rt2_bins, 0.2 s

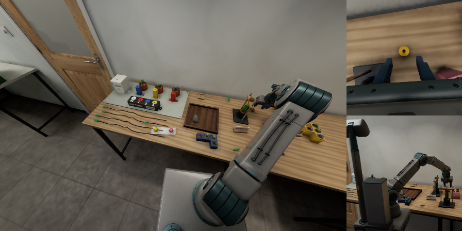R 664 -390 78, 41 -8 -91, -20 -98 -1, 48. Base. Camera 0 159 682, 64 8 -77, 12 -99 0

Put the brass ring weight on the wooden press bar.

0 129 128 124 128 128 134 143 128 128 128
